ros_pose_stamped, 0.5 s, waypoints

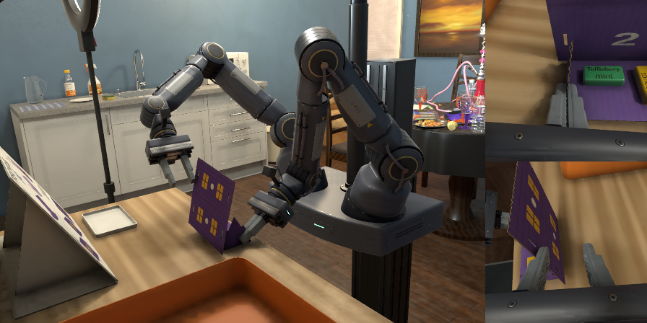R 509 -72 143, 6 76 -65, 100 -8 0, 40. L 430 71 17, 85 0 -52, 0 -100 0, 0. Base. Camera 917 841 473, -52 -81 -28, -83 55 -6
right_pose: {position: {x: 0.5088, y: -0.0717, z: 0.1434}, orientation: {x: -0.668, y: -0.616, z: -0.309, w: 0.282}}
right_gripper: {position: 0.0399}
left_pose: {position: {x: 0.4303, y: 0.0705, z: 0.0171}, orientation: {x: -0.873, y: 0.001, z: -0.488, w: 0.000}}
left_gripper: {position: 0.0002}
base: {forward: 0.0000, left: 0.0000, turn_left: 0.000}

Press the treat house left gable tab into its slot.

right_pose: {position: {x: 0.4582, y: -0.0593, z: 0.1156}, orientation: {x: -0.651, y: -0.650, z: -0.276, w: 0.278}}
right_gripper: {position: 0.0500}
left_pose: {position: {x: 0.4308, y: 0.0708, z: 0.0169}, orientation: {x: -0.874, y: 0.000, z: -0.487, w: 0.001}}
left_gripper: {position: 0.0000}
base: {forward: -0.0001, left: 0.0000, turn_left: 0.000}
